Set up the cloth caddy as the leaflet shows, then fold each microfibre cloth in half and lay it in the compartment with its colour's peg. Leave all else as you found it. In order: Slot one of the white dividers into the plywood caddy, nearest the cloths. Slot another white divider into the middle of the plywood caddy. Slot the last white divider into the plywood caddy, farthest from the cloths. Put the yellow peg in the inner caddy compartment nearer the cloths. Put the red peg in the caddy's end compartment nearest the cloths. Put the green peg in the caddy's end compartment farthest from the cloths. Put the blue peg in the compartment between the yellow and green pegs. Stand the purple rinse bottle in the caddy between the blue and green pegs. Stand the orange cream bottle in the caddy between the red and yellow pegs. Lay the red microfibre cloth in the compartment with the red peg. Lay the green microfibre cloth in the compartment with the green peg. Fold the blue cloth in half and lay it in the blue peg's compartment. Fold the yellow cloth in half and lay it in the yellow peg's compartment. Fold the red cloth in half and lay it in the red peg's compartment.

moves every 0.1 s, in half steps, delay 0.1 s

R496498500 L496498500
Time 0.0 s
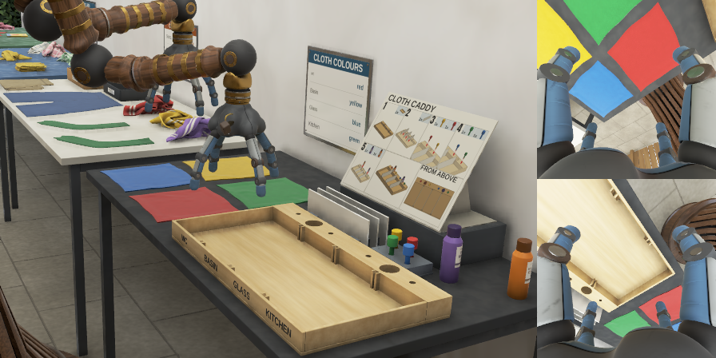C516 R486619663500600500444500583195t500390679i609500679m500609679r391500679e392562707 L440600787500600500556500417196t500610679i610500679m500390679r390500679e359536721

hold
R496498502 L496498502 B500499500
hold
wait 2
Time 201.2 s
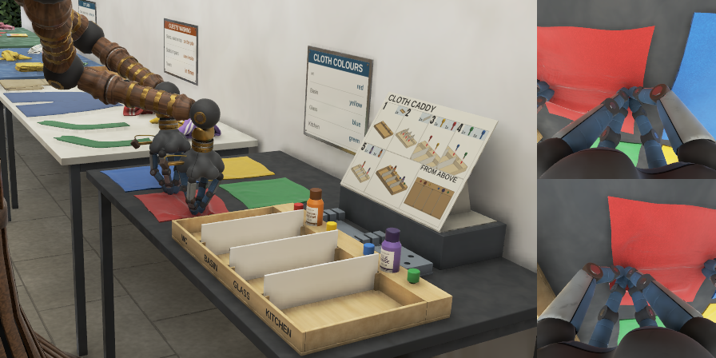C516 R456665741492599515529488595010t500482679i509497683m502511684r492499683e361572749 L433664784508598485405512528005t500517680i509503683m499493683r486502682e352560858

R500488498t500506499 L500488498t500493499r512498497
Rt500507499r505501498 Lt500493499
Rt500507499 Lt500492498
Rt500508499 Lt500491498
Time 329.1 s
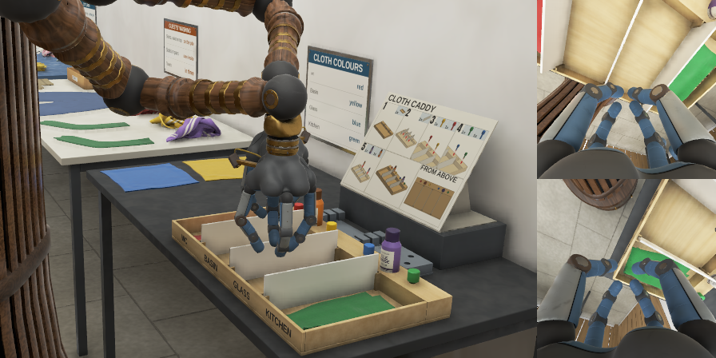C516 R510625575500600500598500519038t500464679i527500679m500522679r475500679e426564635 L509625623500600500598500518024t500517679i520500679m500473679r478500679e502519720

Ri513500503m500506500r487500504
Ri513500503m500506500r487500503
Ri514500503m500506500r486500503
Ri514500502m500506500r486500502
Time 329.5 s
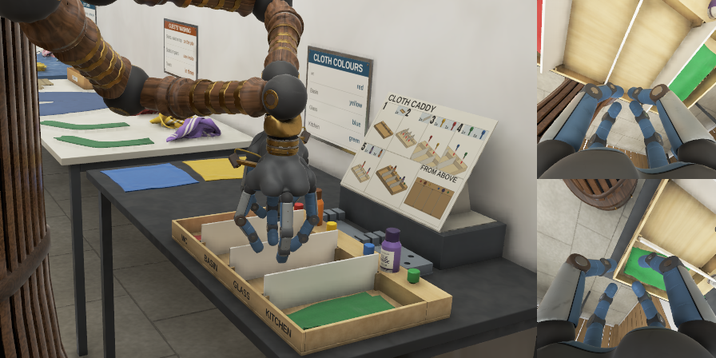C516 R510625575500600500598500518045t500463679i543500684m500528679r460500684e426564635 L509625623500600500598500518024t500517679i520500679m500473679r478500679e502519720

Ri514500502m500507500r486500502
Ri514500501r486500501
Ri514500501r486500501
Ri514500500r486500500 Lt500510499i507500500m500492500r493500500
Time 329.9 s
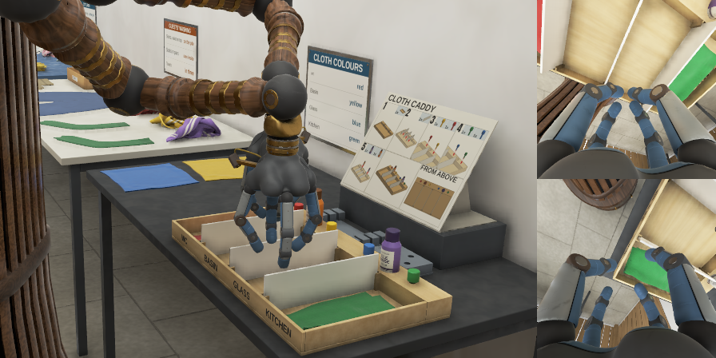C516 R510625575500600500598500518052t500463679i559500687m500535679r443500687e426564635 L509625623500600500598500518024t500517679i520500679m500473679r478500679e502519720

Ri514500499r486500500
Ri514500499r486500499 Lt500510498i514500505m500491500r485500505
Ri514500498r486500499 Lt500514501i517500506r483500505
Ri514500498r486500498 Lt500511501i517500505r483500505
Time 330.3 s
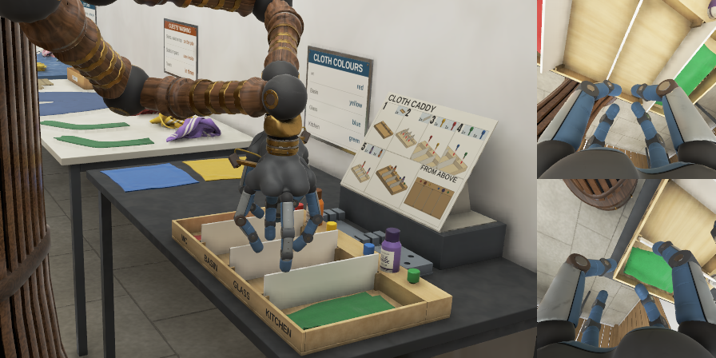C516 R510625575500600500598500518055t500463679i577500687m500537679r425500688e426564635 L509625623500600500598500518041t500526678i527500680m500466679r471500680e502519720

Ri514500497r486500498 Li518500504m500498500r482500504
Ri514500497r486500497 Li518500503r482500503
Ri514500496r486500497 Li518500503r482500502
Ri514500496r487500496 Li518500502r482500501
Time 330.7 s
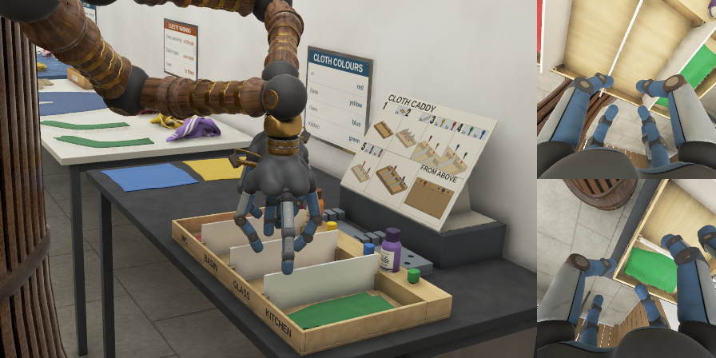C516 R510625575500600500598500518055t500463679i594500684m500537679r409500686e426564635 L509625623500600500598500518055t500537679i549500686m500463679r449500686e502519720

Ri513500495r488500496 Li519500501r482500501
Ri512500495r489500496 Li519500500r481500500
Ri511500495r489500496 Li519500499r481500499
Ri511500495r490500496 Li519500498r481500498
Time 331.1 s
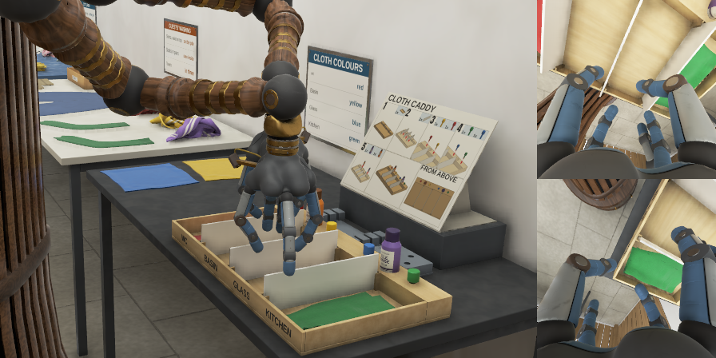C516 R510625575500600500598500518055t500463679i609500679m500537679r394500681e426564635 L509625623500600500598500518055t500537679i571500688m500463679r428500688e502519720

Ri511500495r492500496 Li519500497r481500497
Ri510500495r493500496 Li518500496r482500496 B499502501
Ri508500495r493500496 Li516500496r483500495 B498506503
Ri507500495r492500495 Li514500495r485500495 B497511504
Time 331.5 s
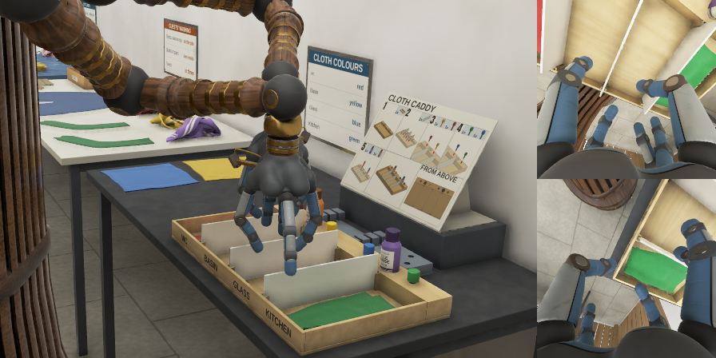C516 R510625575500600500598500519055t500463679i622500674m500537679r384500677e426564636 L509625623500600500598500518055t500537679i593500686m500463679r406500685e502519721

Ri507500495r492500495 Li513500495r486500495 B496516506
Ri508500494r492500495 Li511500495r487500494 B495520508
Ri508500494r491500494 Li512500494r489500494 B494524510
Ri508500494r491500494 Li512500494r490500494 B493528511
